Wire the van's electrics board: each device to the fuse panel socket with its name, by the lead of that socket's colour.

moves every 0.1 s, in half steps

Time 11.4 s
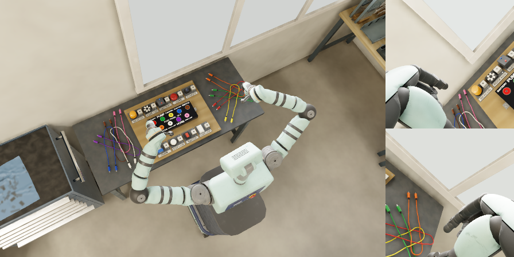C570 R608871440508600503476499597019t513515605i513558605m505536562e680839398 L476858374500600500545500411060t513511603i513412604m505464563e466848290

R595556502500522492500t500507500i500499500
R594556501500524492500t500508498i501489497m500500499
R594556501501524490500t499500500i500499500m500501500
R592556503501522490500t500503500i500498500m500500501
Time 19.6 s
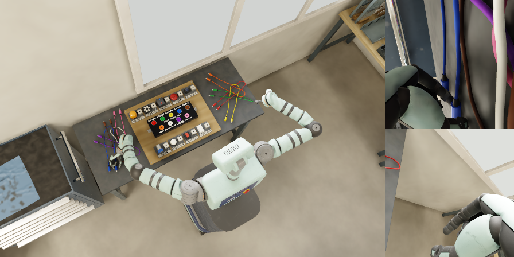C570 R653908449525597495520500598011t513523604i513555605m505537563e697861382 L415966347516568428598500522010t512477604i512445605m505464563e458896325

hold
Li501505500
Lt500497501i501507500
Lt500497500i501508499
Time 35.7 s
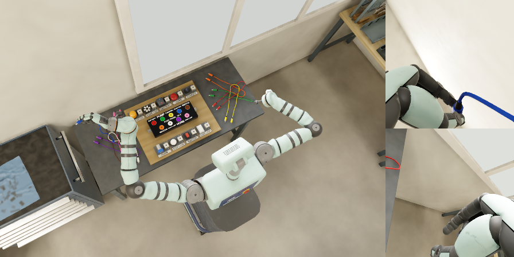C570 R653908449525597495520500598011t513523604i513555605m505537563e697861382 L404802364405529493530595491001t511470604i514452606m505462553e462838295

hold
hold
hold
hold
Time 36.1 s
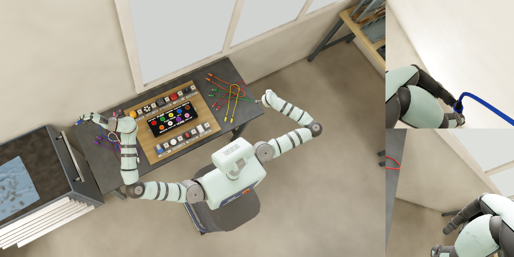C570 R653908449525597495520500598011t513523604i513555605m505537563e697861382 L404802364405529493530595491001t511470604i514452606m505462553e462838295

Lt507477490i504523489
hold
hold
hold
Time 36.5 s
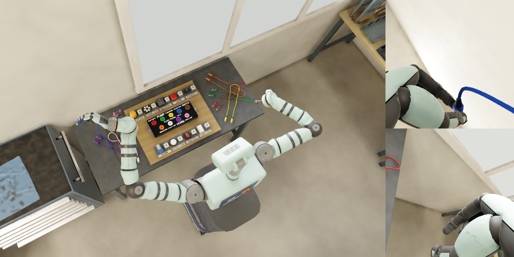C570 R653908449525597495520500598011t513523604i513555605m505537563e697861382 L404802364405529493530595491001t515471604i513452606m505462553e462838295

hold
hold
hold
Lt501476490
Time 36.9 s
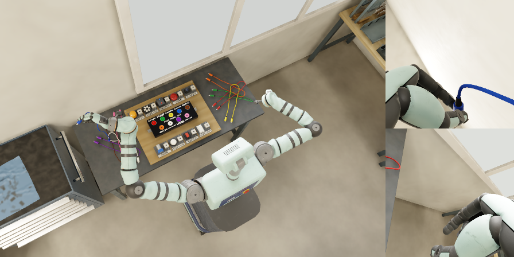C570 R653908449525597495520500598011t513523604i513555605m505537563e697861382 L404802364405529493530595491001t516471604i513452606m505462553e462838295

hold
hold
hold
hold
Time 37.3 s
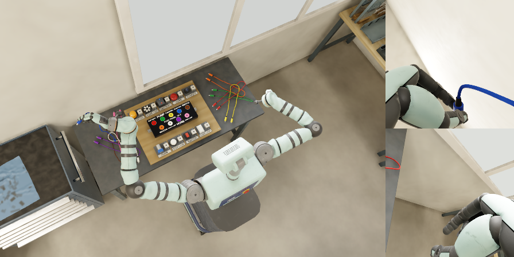C570 R653908449525597495520500598011t513523604i513555605m505537563e697861382 L404802364405529493530595491001t516471604i513452606m505462553e462838295

hold
hold
Lt500477489
hold
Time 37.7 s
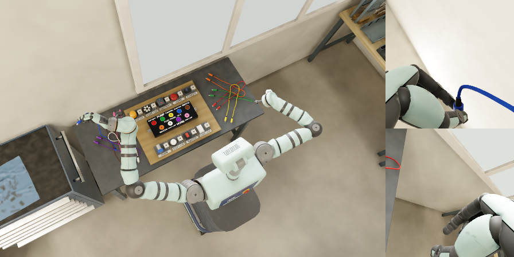C570 R653908449525597495520500598011t513523604i513555605m505537563e697861382 L404802364405529493530595491001t515471604i513452606m505462553e462838295

hold
hold
hold
hold
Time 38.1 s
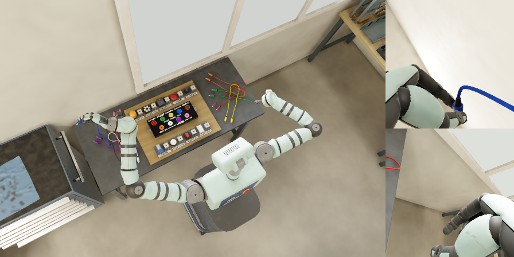C570 R653908449525597495520500598011t513523604i513555605m505537563e697861382 L404802364405529493530595491001t515471604i513452606m505462553e462838295

hold
hold
hold
hold
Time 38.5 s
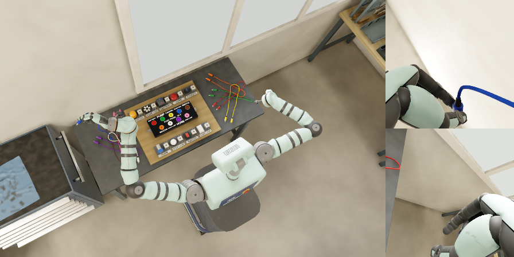C570 R653908449525597495520500598011t513523604i513555605m505537563e697861382 L404802364405529493530595491001t514471604i513452606m505462553e462838295

L519508506
L541520518
L562530532t500477490
L580542543501502499500e503494530
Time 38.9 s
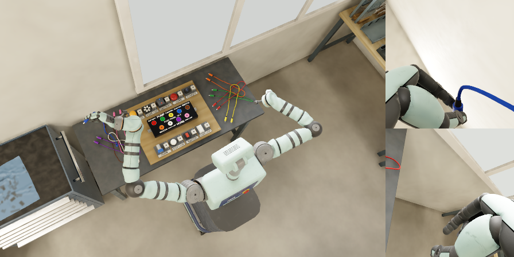C570 R653908449525597495520500598011t513523604i513555605m505537563e697861382 L412806368405529493530595491001t514471604i513452606m505462553e462839297

L587548547500506494500e504492531
L589550545499514489500e503496530
L584556544502522480500e503498524
L579562544502528474500e504498520
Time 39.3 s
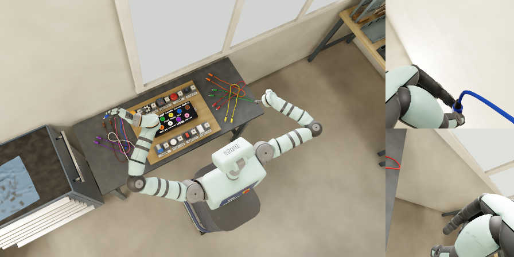C570 R653908449525597494520500598011t513523604i513555605m505537563e697861382 L431819379407537503536592487001t511470604i513452606m505462553e463838302

L574564543500530470500e502498515
L570568542500530470500e501500517
L563574541503530470500e499502516
L557578541501530469500t505477490
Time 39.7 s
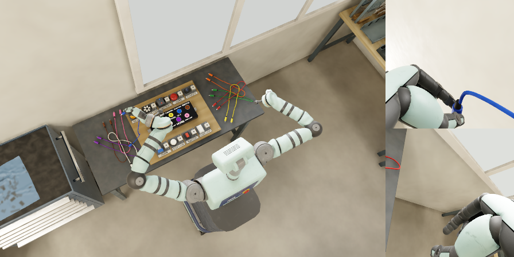C570 R653908449525597495520500598011t513523604i513555605m505537563e697861382 L447835389420555523551583478001t511470604i513452606m505462553e463838305

L557578541501530469500
L556580543501530469500
L556580543501528469500
L556580543504526469500
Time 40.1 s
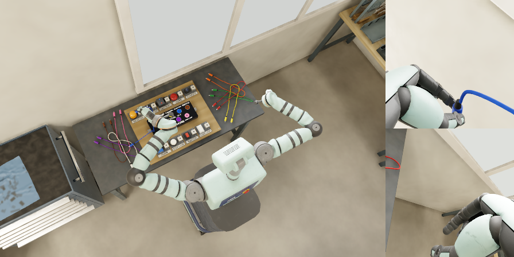C570 R653908449525597495520500598011t513523604i513555605m505537563e697860382 L460854400442571539563570466001t511470604i513452606m505462553e462841310

L554580541503526467500e495518523
L554580541503526467500e497518524
L556582543503526467500
L553580543503524467500
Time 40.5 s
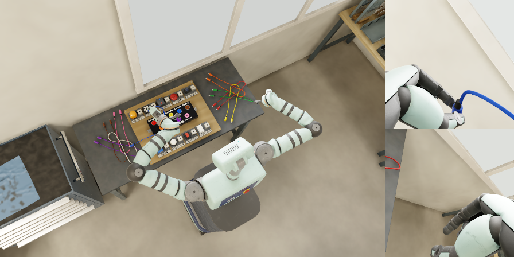C570 R653908449525597495520500598011t513523604i513555605m505537563e697861382 L474874410470582549570554454001t511470604i513452606m505462553e461845316

L552580544503522467500t506477490
L553582546503522467500
L555582544501522466500
L552582544501520466500
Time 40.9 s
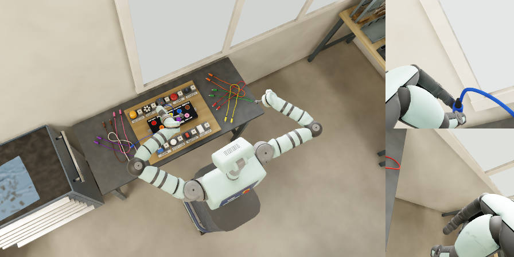C570 R653908449525597495520500598011t513523604i513555605m505537563e697861382 L487893421500585552573536442001t513471604i513452606m505462553e460855325

L552582544501518466500e503548541
L553584546501518466500
L553584546503516464500
L552584544501516466500
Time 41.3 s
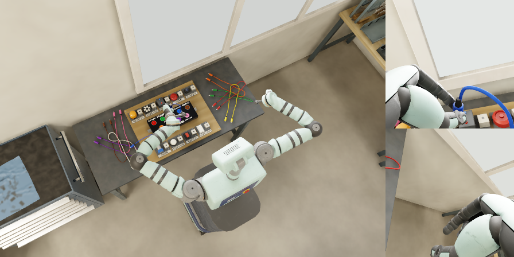C570 R653908449525597495520500598011t513523604i513555605m505537563e697861382 L501912431529581551572516433001t514471604i513452606m505462553e461867334

L549586544500514467500
L544586540500512467500e522570541
L534576531500508476500e520558529
L521560519501504487500
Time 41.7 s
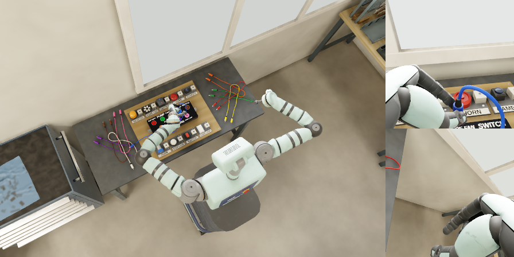C570 R653908449525597494520500598011t513523604i513555605m505537563e697861382 L511931440551573546568499427001t514471604i513452606m505462553e465882342

L510542507501502493500
L503526500t502479492i504520492
L497510497t500486495i502514495
Lt500488496i502511496
